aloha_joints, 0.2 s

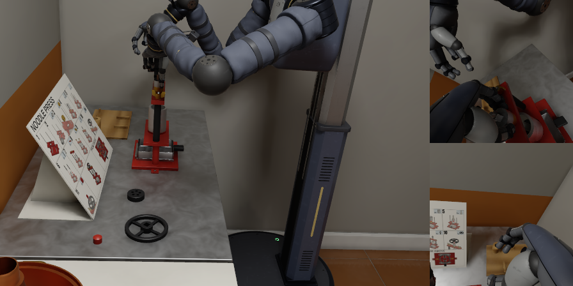R joints 24 18 -18 129 15 -103 62, 509 -141 327, 16 41 -90, 91 -40 -3, 45, tips 15 16 125, 24 77 125, 6 77 125, -10 40 66, -22 39 59. L joints 63 30 -71 104 79 -65 -18, 457 -9 267, 0 1 -100, -8 100 1, 26, tips 20 -27 124, 23 -67 125, 6 -68 125, -10 -40 60, -21 -40 55. Torso joints 786. Base. Camera 456 1421 738, -12 -90 -42, -99 9 9
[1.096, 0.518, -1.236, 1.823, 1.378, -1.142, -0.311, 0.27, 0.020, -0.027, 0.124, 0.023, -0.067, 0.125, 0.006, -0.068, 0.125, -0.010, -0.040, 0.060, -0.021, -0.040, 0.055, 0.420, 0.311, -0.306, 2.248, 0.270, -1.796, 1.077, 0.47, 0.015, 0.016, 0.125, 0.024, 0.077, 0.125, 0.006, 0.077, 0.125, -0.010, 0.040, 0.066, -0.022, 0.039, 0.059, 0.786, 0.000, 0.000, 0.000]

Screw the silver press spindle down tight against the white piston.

[1.126, 0.447, -1.227, 1.655, 1.623, -1.260, -0.779, 0.09, 0.015, -0.045, 0.119, 0.022, -0.059, 0.123, 0.006, -0.062, 0.122, -0.010, -0.041, 0.058, -0.021, -0.040, 0.054, 0.421, 0.311, -0.304, 2.244, 0.272, -1.794, 1.075, 0.48, 0.014, 0.016, 0.124, 0.024, 0.077, 0.125, 0.006, 0.077, 0.125, -0.010, 0.040, 0.065, -0.022, 0.039, 0.060, 0.786, 0.000, 0.000, 0.000]
